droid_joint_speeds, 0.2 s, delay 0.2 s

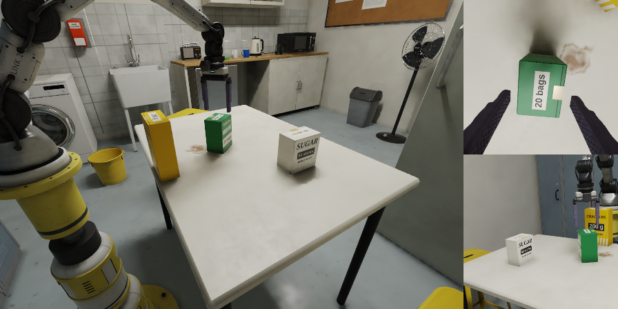R joints -12 35 16 68 0 60 -26, 522 112 166, 0 0 -100, -61 79 0, 80. Camera 205 -583 387, 41 77 -48, 87 -48 -3

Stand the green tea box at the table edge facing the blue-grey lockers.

[0.00, 0.10, 0.10, 0.03, 0.00, -0.22, 0.00, 0.00]
